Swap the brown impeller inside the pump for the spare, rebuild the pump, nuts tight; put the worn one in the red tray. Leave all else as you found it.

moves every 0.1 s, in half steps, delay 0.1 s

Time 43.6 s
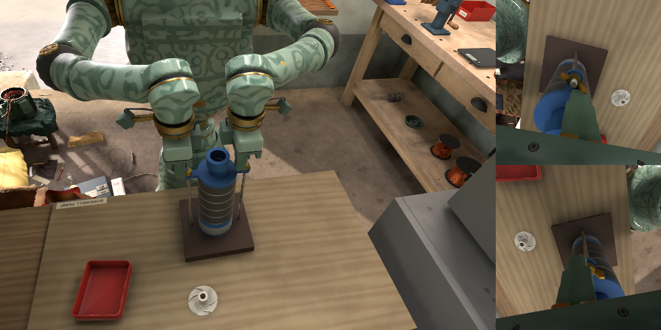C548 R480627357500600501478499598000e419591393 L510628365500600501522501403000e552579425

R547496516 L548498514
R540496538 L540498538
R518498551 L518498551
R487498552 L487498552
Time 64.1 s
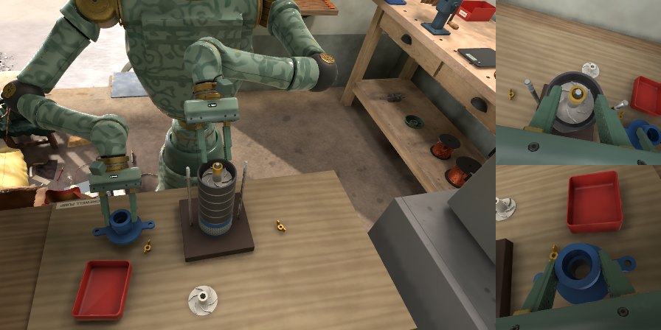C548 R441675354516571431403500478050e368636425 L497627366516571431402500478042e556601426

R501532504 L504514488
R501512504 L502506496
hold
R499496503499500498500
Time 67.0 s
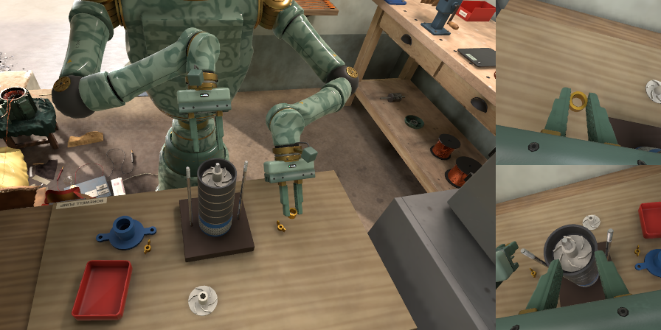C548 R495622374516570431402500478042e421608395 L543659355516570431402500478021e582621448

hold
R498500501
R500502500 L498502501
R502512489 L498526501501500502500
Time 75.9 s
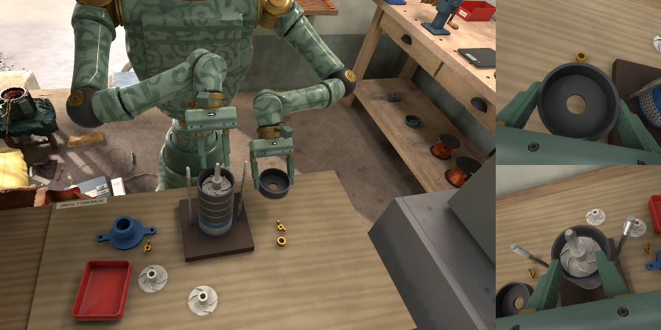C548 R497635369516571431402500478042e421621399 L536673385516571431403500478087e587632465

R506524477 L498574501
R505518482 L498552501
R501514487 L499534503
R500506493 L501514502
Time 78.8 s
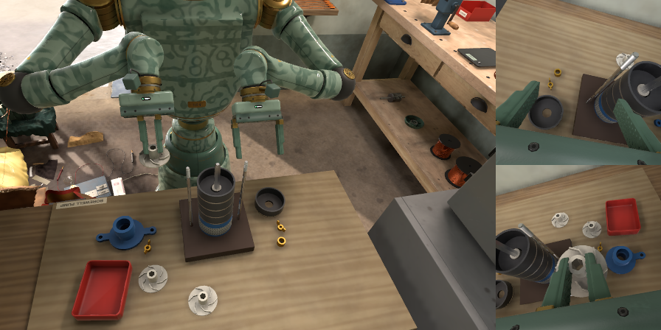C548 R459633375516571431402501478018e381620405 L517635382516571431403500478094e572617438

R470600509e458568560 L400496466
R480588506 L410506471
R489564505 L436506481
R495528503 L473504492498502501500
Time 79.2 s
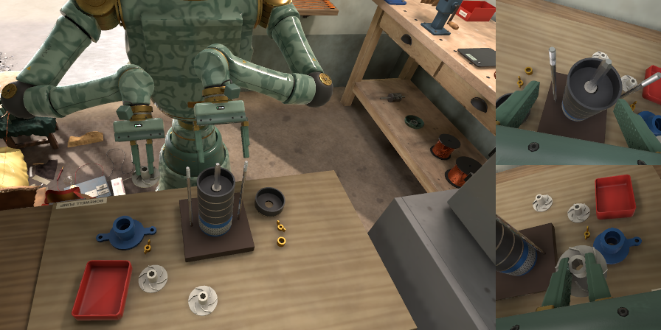C548 R453654376516571431403500478018e374630415 L496635375516571432403500477094e555615429

hold
L501500502
R501498502
R500514500 L501506494
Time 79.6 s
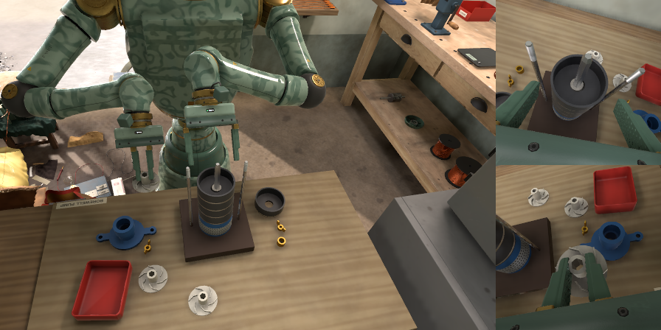C548 R453656377516571431403500478018e373630416 L495635375515571431402500478094e554616429

R500542500 L505518482
R501574502 L508528476
R501596502 L508532473
R501598502 L508530473
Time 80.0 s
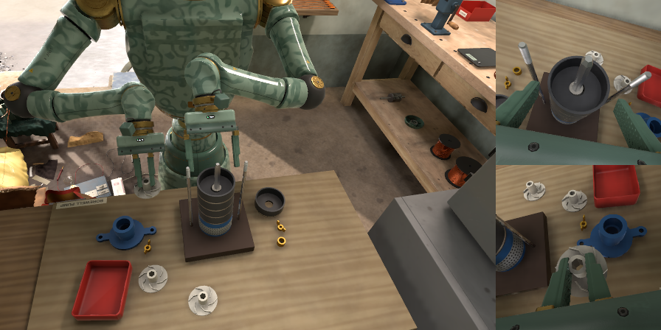C548 R453664376516571431402500478018e373633418 L495638371515571431402500478094e554617429

R499586503 L506526474
R499566503 L504522478
R498544501 L503516483
R498524501 L503510491
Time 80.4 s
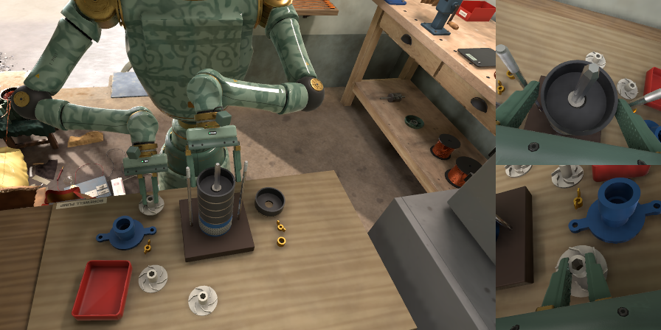C548 R453683376516571431403500478018e373638423 L497644366515571431402500478094e555619430

R499508503
hold
hold
R500502500500500500524 L500500500500500500460
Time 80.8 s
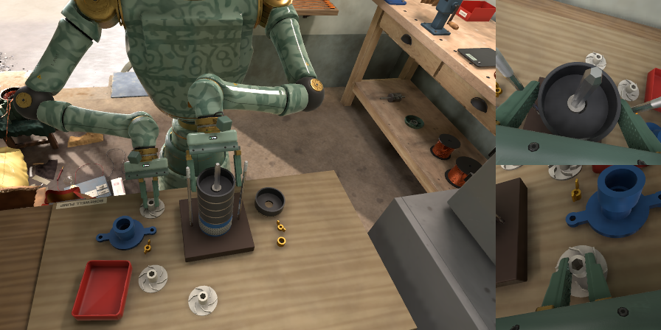C548 R453686377516571431403500477018e373639423 L497646364515571431402500478094e555620430

L500500500500500500460
L500500500500500500460
L500498500500500500490
R499486506 L498484501500500500490
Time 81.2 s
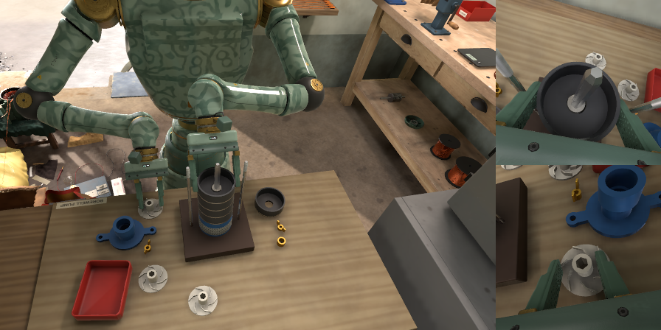C548 R453686376516571431403500477042e373639423 L497646364515571431402500479087e555620430

R498460511 L498456501500500500490
R499434513 L499428503
R505418511 L499412503
R521410503 L499410503
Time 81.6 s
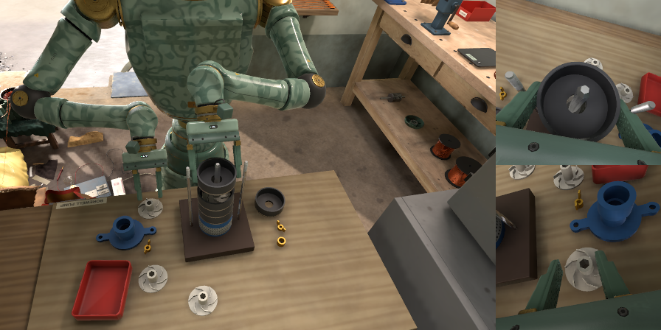C548 R453674379516571431403500477042e372637422 L497633364515571431402500479087e554613428

R540406492 L498410501e486454483
R558410485 L504420499
R569418485 L513438494
R579424488 L532462483
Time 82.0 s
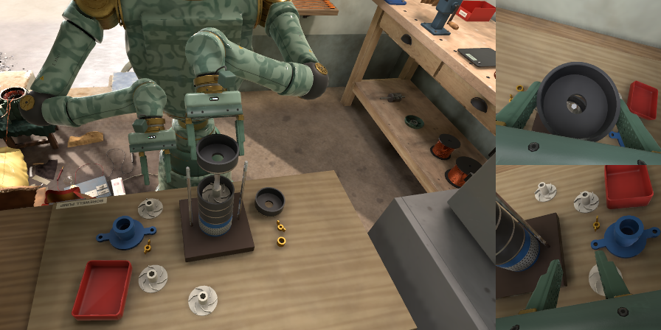C548 R462657377516571431403500477042e381637416 L498618364515571431402500478087e553606426

R585434490 L556486469
R592440493 L576504458
R597448497 L588516452
R592456500 L590526451
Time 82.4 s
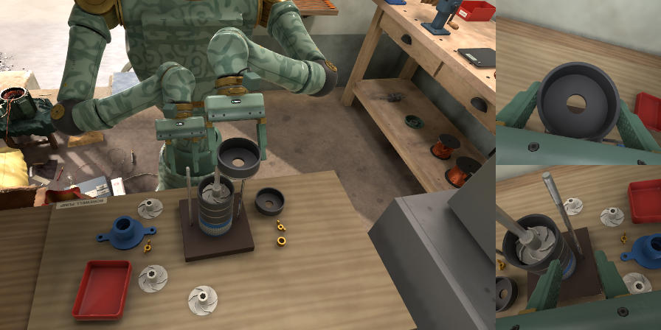C548 R484642374516571431403500478042e410634406 L513617355515571432402500478087e561606429

R580466501 L588534452
R554478502 L582544454
R524490503 L579556456
R504498502 L570568460
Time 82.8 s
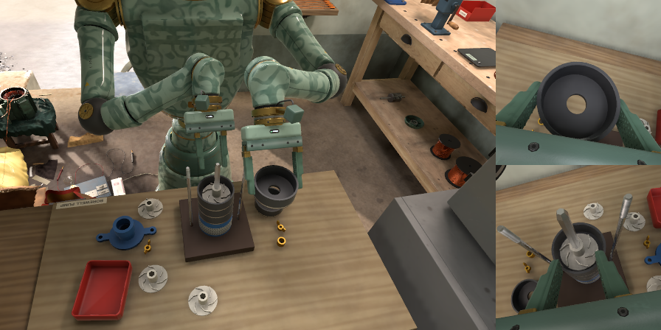C548 R496637374516571431402500478042e423630405 L531626345515571431402500479087e568611434

R498500501 L561580466
L550588471
L542596476
L529596483498498501500
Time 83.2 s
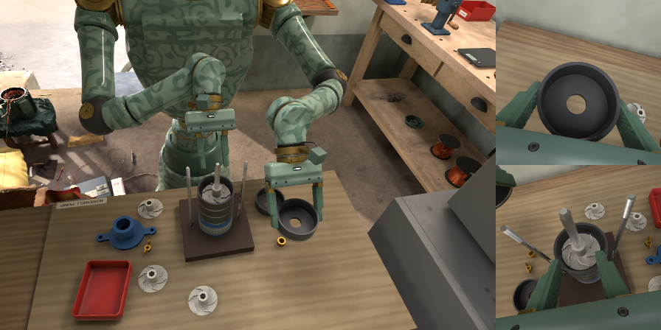C548 R496637374516571431403500478042e423630405 L543645338515571431402500479087e571617438

L518586490
L507560496
L502528499
L498506501
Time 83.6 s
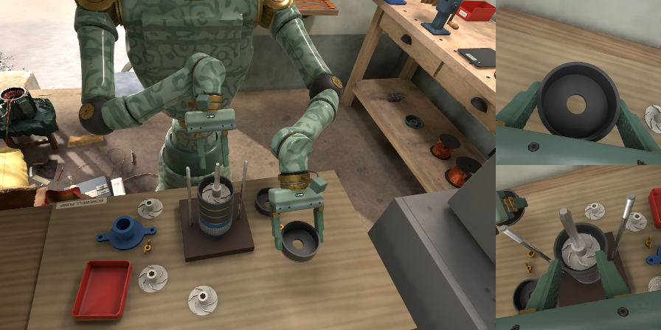C548 R496637374516570431403500478042e423630405 L546659336515571431402500478087e570622439

hold
hold
R502512489 L500528500
R506524477 L500560500
R507528471 L499588498
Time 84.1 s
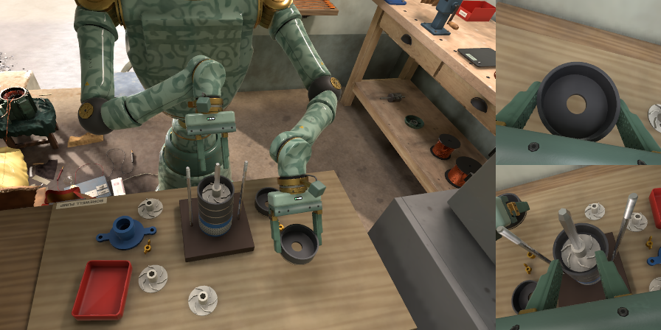C548 R497640372516571431402500478042e422630404 L545665336515571431402500478087e568625440

R507526471 L501600497
R505526475 L500596500
R504524478 L501574502
R505520482 L499554503
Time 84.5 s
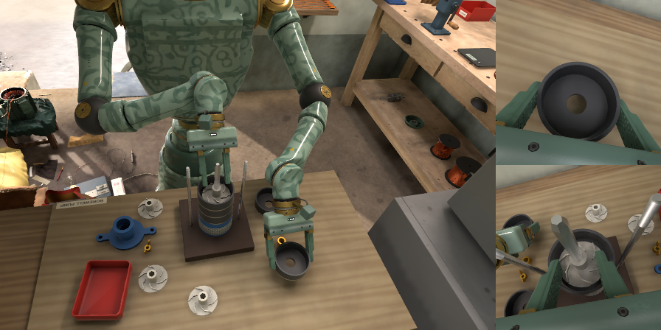C548 R498646366516571431402500478042e421630404 L546684336515571431402500478087e563631440

R503512486 L498534501
R500506493 L500514500
L498502501
hold
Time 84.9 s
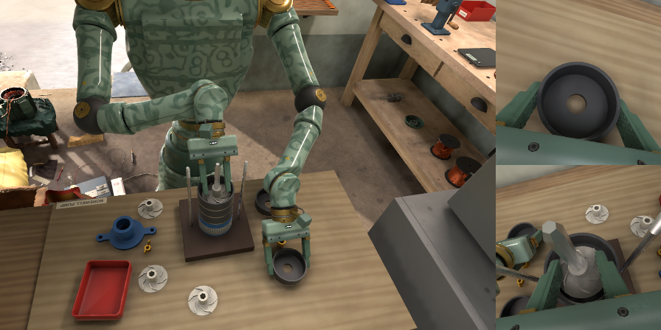C548 R498648364516571431403500478042e420629404 L545689336515571431402500478087e561632440

R499498503500500500460 L501498502500500500515
R499498503500500500460
R501498502500500500469
hold
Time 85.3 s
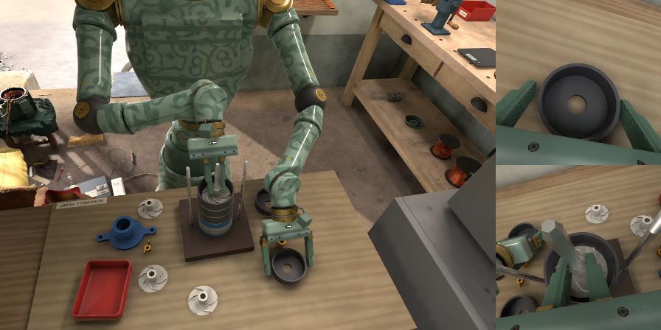C548 R498648364516571431403500478018e420629404 L545689336515571431402500478102e562632440

R501494502 L499494503
R501470502 L498472508
R501440502 L495446518
R499418503 L492428532
R499410503 L490422546500500500492
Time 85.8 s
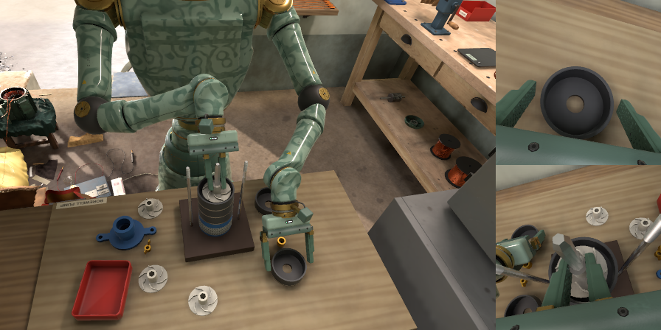C548 R498640364516571431403500478018e423626402 L545682339515571431402500478102e567631443

R501406502 L486424565
R499404503 L483430582
R498408504 L483434589502500499500
R492420503e505444482 L481436590
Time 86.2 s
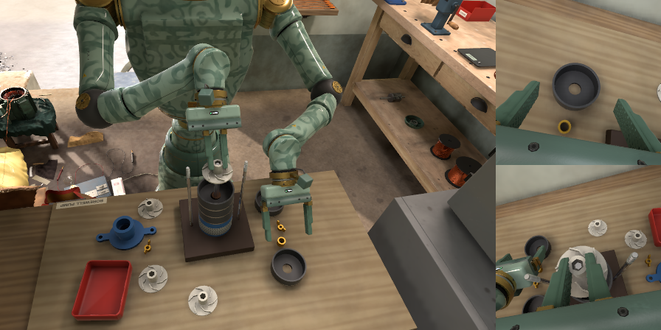C548 R498621364516571431403500478018e427617399 L542666353515570431402499478094e578630451

R478446503e478444479 L480434591
R461478503e449452479 L478436589
R432502503e419472485 L468438585502500499500
R408514507 L455442576
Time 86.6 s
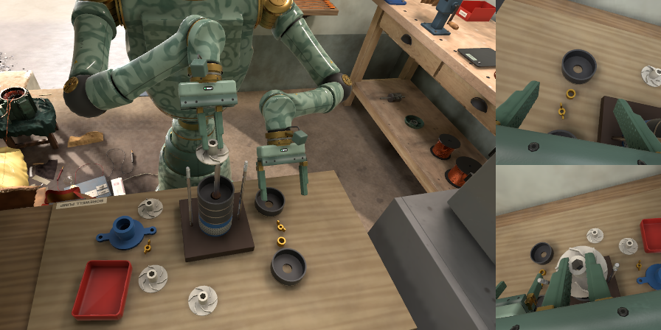C548 R492612365516570430402500478018e417607395 L538651372515570431402499478094e583628456

R396522507 L436450558
R395526506 L420462535500500500500
R395530506e398532523 L405478509
R396534507e398538535 L394492490
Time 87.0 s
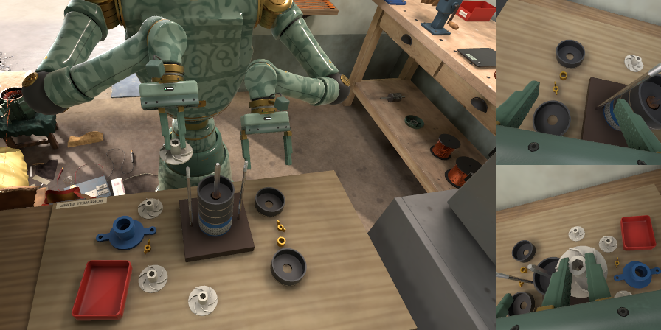C548 R471616366516570431403500478018e395612398 L524642382515570431402499478094e575628447

R396538507e399540547 L391500475
R398542506 L395506470
R404550507 L413506475
R408556507 L435504479
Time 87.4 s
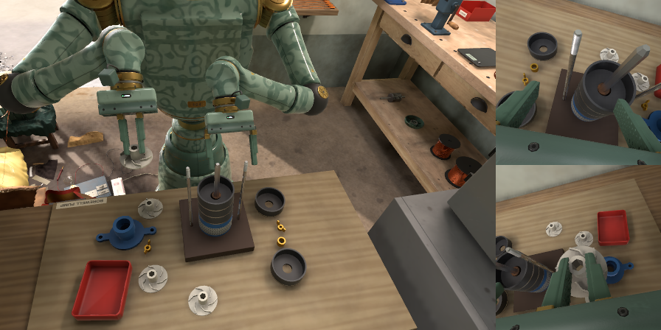C548 R449625367516571431403500478018e373620410 L501642377516571431403500478094e555629435

R415562507e410526585 L463502489
R422568507e419518587
R431578505
R441582506
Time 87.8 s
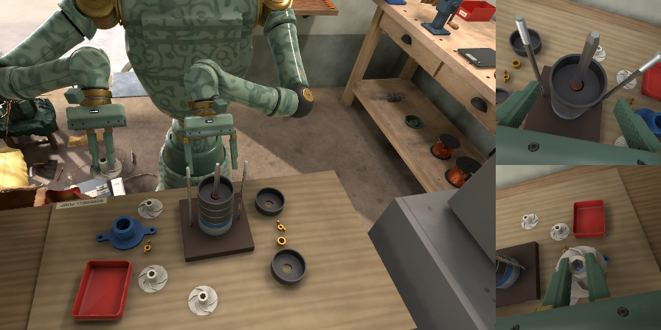C548 R431639369516571431403500478018e355623428 L494643375515571431402500478094e551629434

R455578504
R471568503
R487540502
hold
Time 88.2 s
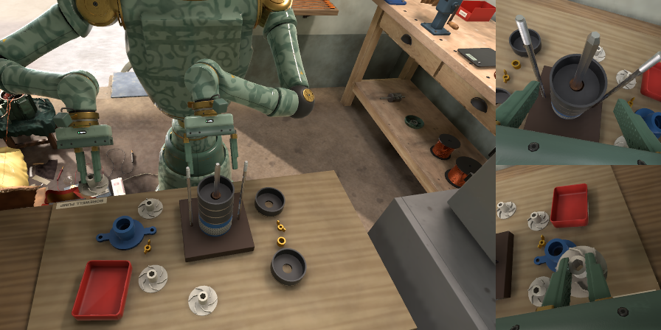C548 R423654369516571431403500478018e349621436 L494643375515571431402500478094e551629434

hold
hold
R501528502 L502512489
R500560500 L506524477
